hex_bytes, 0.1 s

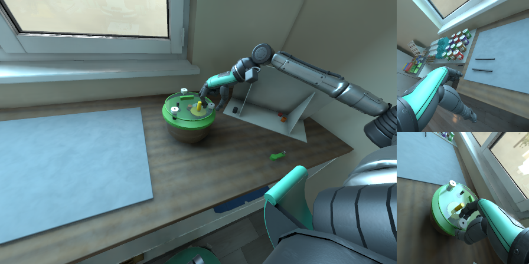R 84 297 448, -3 100 1, -95 -3 30, 32, tips 15 23 124, 23 70 125, 6 70 125, -10 40 66, -21 39 59. L -524 237 -79, 0 100 0, 90 0 -43, 96, tips 15 12 123, 21 -106 124, 4 -106 125, -13 -107 122, -28 -104 102. Base. Head -35 35. Camera 449, 8 70 71, 99 -12 0

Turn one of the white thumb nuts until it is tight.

8028047FA800800800ACE8018128007FF7F37FF8007ED7FF800800800800800800800800800800800800000800800800800800800800800800800800800800800800800800800800800
